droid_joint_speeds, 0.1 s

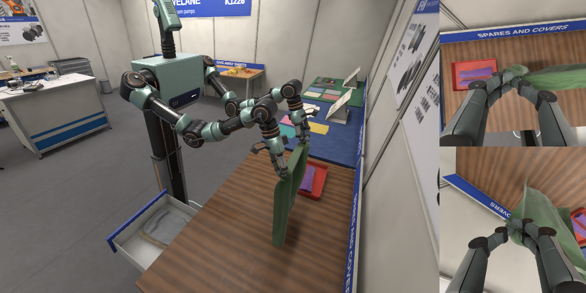R joints 51 -13 73 -12 -101 -126, 707 -138 1250, 40 0 -91, -59 76 -26, 0, tips 0 -6 146, 12 6 147, -12 5 147. L joints 52 -13 72 -12 -100 87, 710 137 1251, 41 0 -91, -11 -99 -5, 0, tips 0 6 146, 12 -6 146, -12 -8 148. Torso joints 935. Base. Camera 830 -706 1716, -48 69 -55, 83 56 -2

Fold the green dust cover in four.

[0.02, 0.05, -0.09, 0.03, 0.14, 0.07, 1.00, 0.000, 0.000, 0.000, 0.000, 0.000, 0.000, 0.000, 0.000, 0.000, 0.05, -0.02, -0.17, -0.03, 0.17, 0.33, 1.00, 0.000, 0.000, 0.000, 0.000, 0.000, 0.000, 0.000, 0.000, 0.000, 0.000, 0.000, 0.000, 0.00]
